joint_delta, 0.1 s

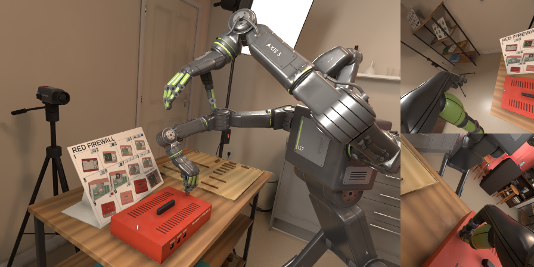R joints 82 23 -95 54 120 -97 -120, 498 -153 105, 1 0 -100, -86 50 -1, 0, tips 13 41 125, 23 47 125, 6 51 125, -10 40 64, -21 40 57. L joints 110 23 -68 72 71 -99 45, 577 122 479, 0 0 -100, -100 0 0, 96, tips 15 12 123, 21 -106 124, 4 -106 125, -13 -107 122, -28 -104 102. Torso joints 443. Base. Camera 708 723 568, -25 -93 -25, -97 23 11

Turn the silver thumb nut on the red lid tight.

R485609515629527678750500t503514495i499497498m500494498r500500497l500500498 L501498500496500500498500 T499 B500500500
